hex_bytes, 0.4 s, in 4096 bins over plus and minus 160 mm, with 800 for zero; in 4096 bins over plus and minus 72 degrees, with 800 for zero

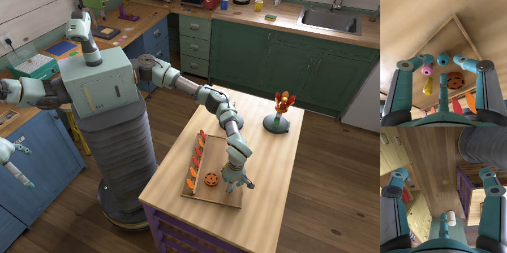R -552 644 409, 0 100 0, 89 0 46, 142, tips 0 -82 147, 71 41 147, -71 41 147. L 177 933 532, 0 100 0, -40 0 -92, 46, tips 0 31 147, 27 -16 147, -27 -15 147. Base. Camera 991, 0 73 69, 100 0 0

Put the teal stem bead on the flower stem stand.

80080080080080080000080080080080080080080080080080A7F68FD800800800AD0800800800800800800800800800800800800
